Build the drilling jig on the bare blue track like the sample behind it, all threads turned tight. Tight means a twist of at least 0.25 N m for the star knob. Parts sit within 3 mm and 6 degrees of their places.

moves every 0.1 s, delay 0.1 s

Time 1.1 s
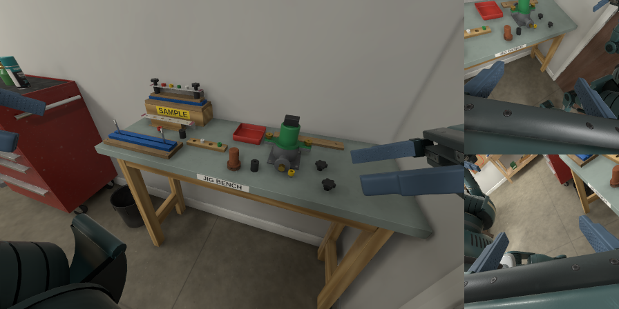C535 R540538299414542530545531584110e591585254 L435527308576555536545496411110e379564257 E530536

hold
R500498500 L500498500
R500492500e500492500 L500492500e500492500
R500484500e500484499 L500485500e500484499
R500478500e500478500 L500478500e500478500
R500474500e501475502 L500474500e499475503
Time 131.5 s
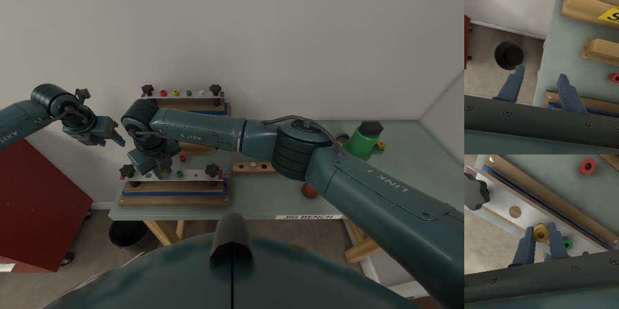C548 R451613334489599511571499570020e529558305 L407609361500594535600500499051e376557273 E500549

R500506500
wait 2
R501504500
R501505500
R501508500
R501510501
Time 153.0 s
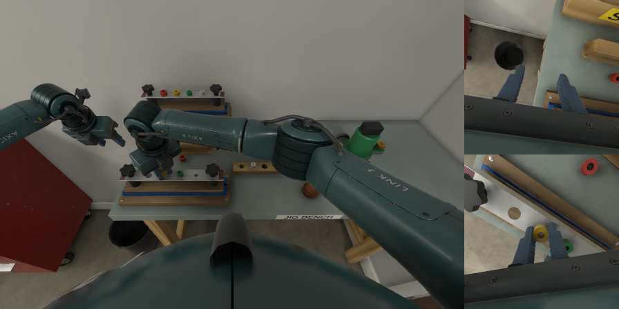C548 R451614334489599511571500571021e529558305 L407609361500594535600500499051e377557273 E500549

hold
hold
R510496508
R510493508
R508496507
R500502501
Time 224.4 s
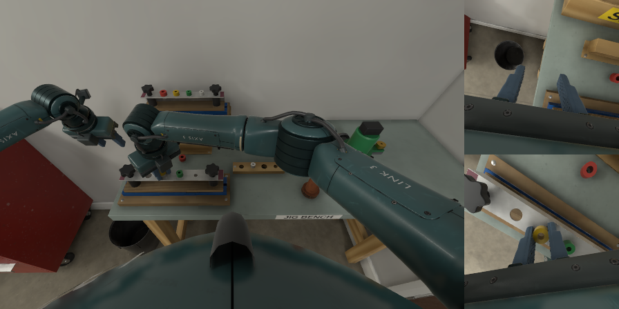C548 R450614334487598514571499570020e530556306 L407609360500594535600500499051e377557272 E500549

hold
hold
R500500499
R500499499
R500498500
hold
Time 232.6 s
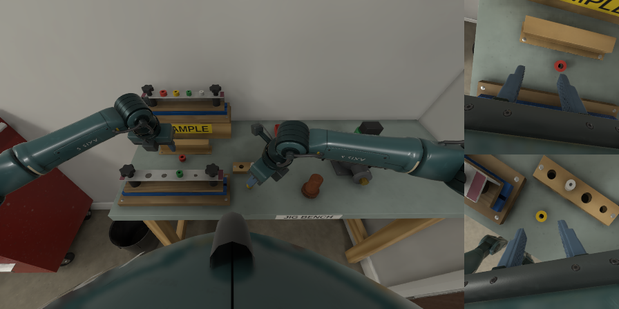C548 R518618333477595523571500570050e601560295 L449615360500594535600501500051e394568289 E500549

L516506500
L505502500
hold
L500500500
R499502500500500500491 L500502501501500500493
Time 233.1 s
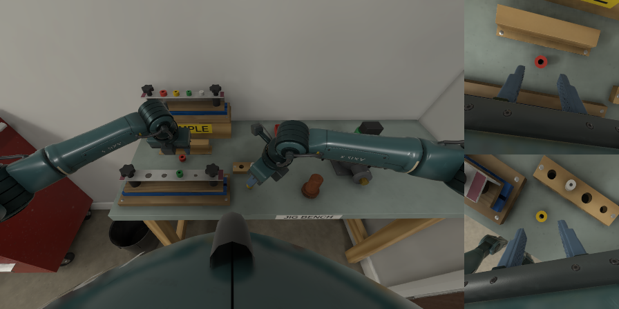C548 R518618333477595523571500570050e601560295 L457618360500594535600500500051e400570293 E500549

R497511502 L499511504
R495521505500500500486 L499520507500501500489
R495526506 L499525509
R495525506 L499524509
R495521505 L499520507
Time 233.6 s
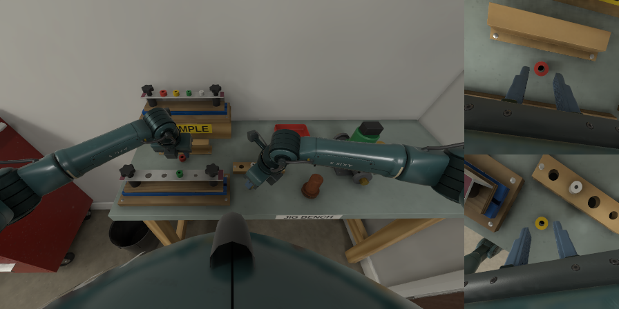C548 R516627335477595523571500570036e598564296 L457627363500594535600500499038e402573292 E500549

R496515504 L499515505
R498508502 L500508503
hold
hold
hold
R500500500500500500465 L500500500500500499462
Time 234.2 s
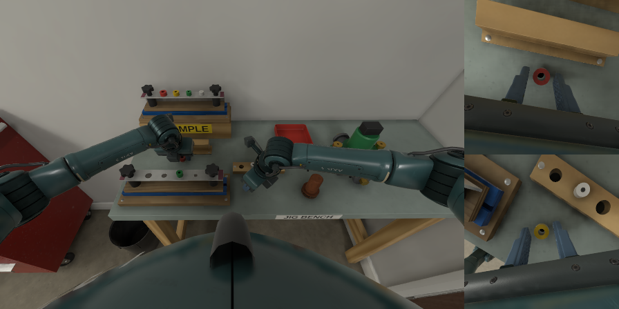C548 R514633337477595523571500570036e595567296 L457632365500594535600500499038e404575292 E500549

hold
hold
hold
hold
hold
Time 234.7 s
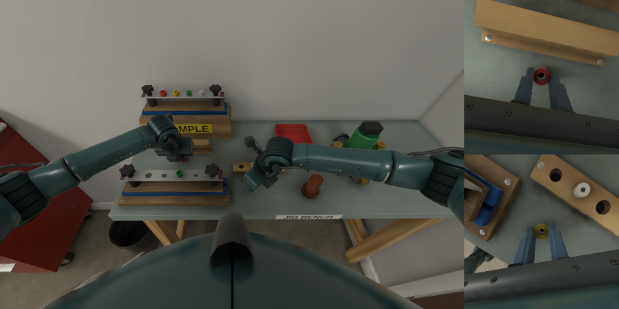C548 R514633337477595523571500570020e596567296 L457632365501594535600500499023e404575292 E500549

L499492500
L499479500
R500492500 L495469501500497500500
R499479501 L488468500500491500500
R494467506e498483509 L479469500500486500500
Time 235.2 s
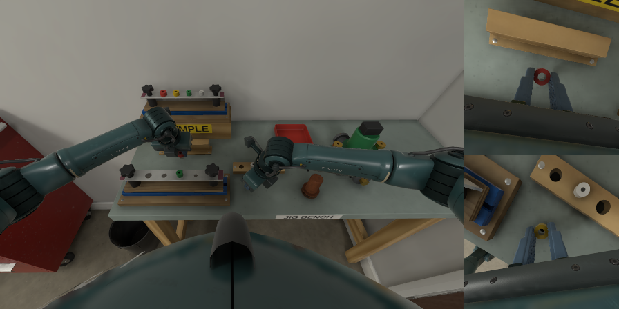C548 R514632337477595523571500570020e596567296 L456625365500594535600500501023e402572293 E500549

R486461512 L474472500500484500500
R477460519 L471475500500482500500
R471463523 L471477500500482500500
R465467523 L471479500500482501500e491488499
R459472519 L472482500500481501500
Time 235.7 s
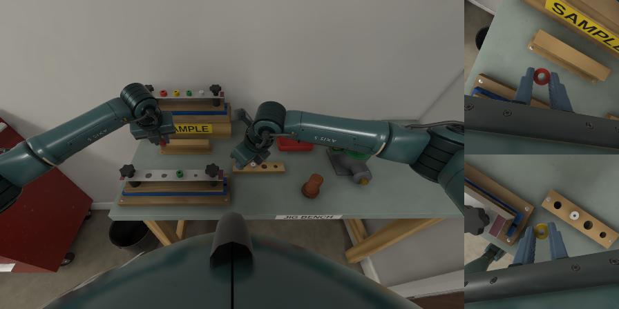C548 R506612344478595523571500570020e588558304 L442610365490594534595499530023e396567292 E500549

R453479513 L470485500500481500500
R449487507 L468487499500482500500
R446494501 L465489499500482500500
R446498495 L463490499500482500500
R448500489 L461492499500482500500
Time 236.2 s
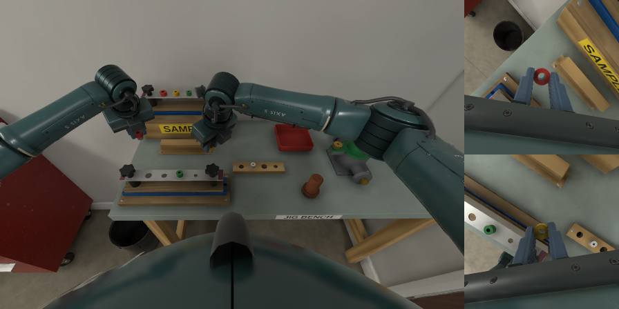C548 R480603350478595523571500570020e563554311 L426602365479594528580500560023e392562290 E500549

R451500481 L459495499500482501500
R454501474 L463497499501484501500
R458502468 L472498499501488500500
R469508471 L482499499500492500500
R483516482
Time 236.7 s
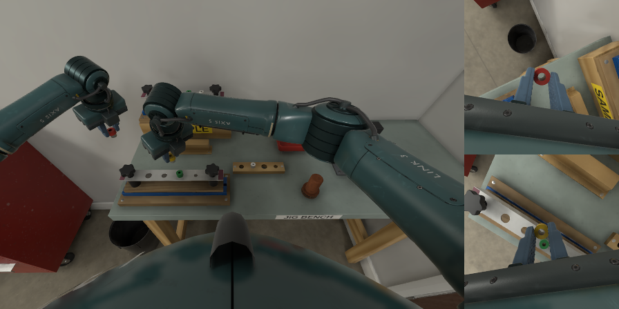C548 R455603339478595523571499570020e540553310 L407600365472594521559499581023e388560287 E500549

R493517493 L499500500
R498510498
L500500500
hold
hold
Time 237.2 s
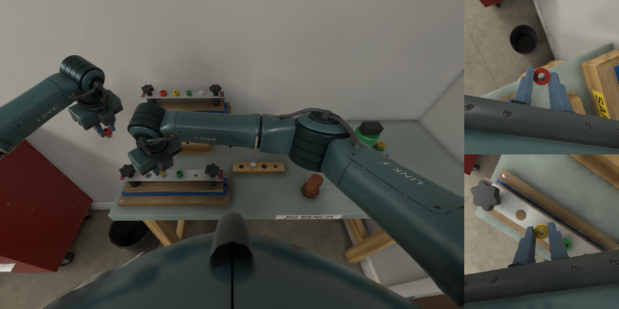C548 R450609334478595523571500570020e536556308 L404600364471594520556500583023e387560287 E500549

R501500500
R501502499
R501504499
R501505499
R500505500
R500506500
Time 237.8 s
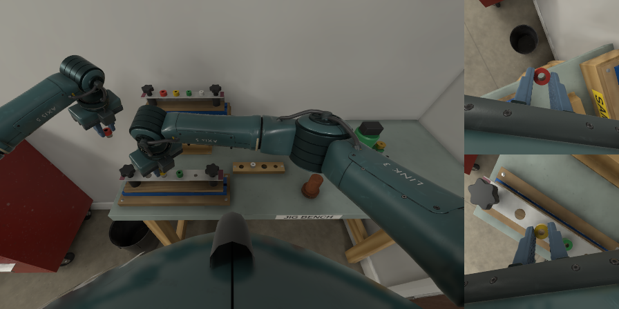C548 R450610334478595523571500570020e537557308 L405600365471594520556500583023e387560287 E500549

hold
R500502500
hold
hold
hold
R500499500501495500500
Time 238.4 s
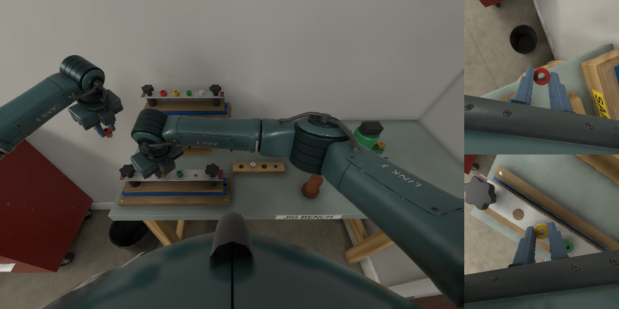C548 R450612334478595523571500570020e536558308 L405600365471594520556500583023e387560287 E500549

R500498499501489500500
R500498500500486501500
R500498500499485501500
R500498500499484500500
R500499500500484500500
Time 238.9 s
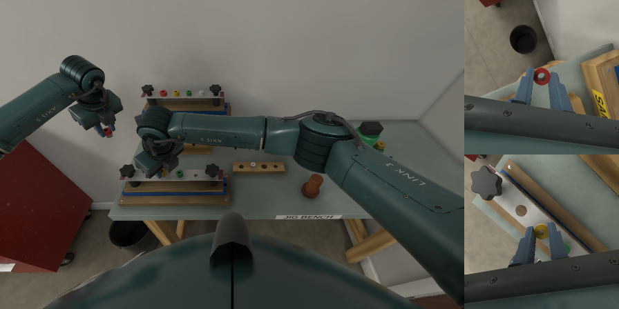C548 R450611334473594519557500582020e539557309 L405600365471594520556500583023e387560287 E500549

R500500500500484500500
R500500499500484500500
R500500499500485500500
R500500500500485500500
R500500500500485500500
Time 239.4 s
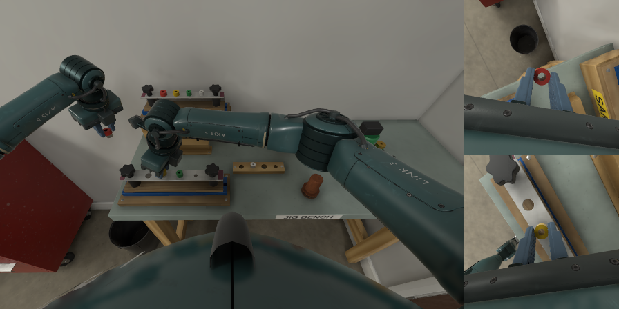C548 R450611334469595510530500595020e540557309 L405600364471594520556500583023e387560287 E500549

R499500500500485500500
R499501499500489500500
R500503500500495500500
hold
R500504500
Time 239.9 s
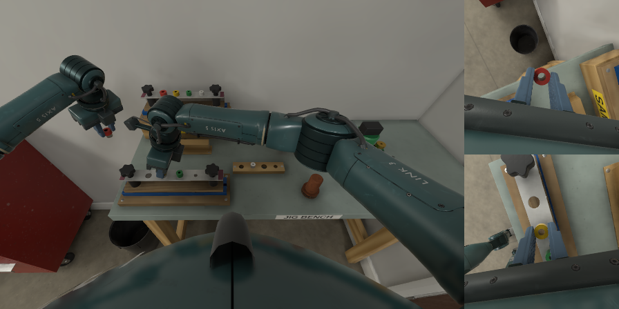C548 R450611334468595504509499600020e539557309 L405600365471594520556500583023e387560287 E500549

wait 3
R500506500
R500509500
R500511500
R500509500
R500509500
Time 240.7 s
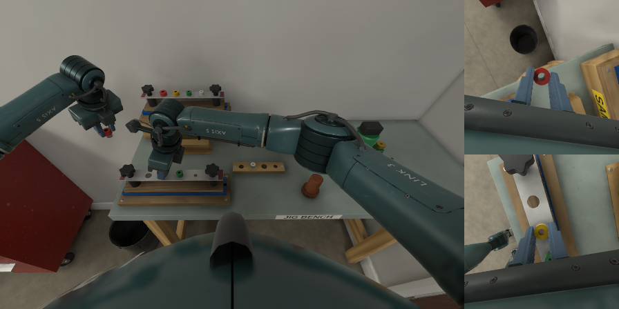C548 R450613334467594504509499600020e539558309 L405600365471594520556500583023e387560287 E500549

R500509500
R500511500
R500513500499500499500
R500516500
R500516500
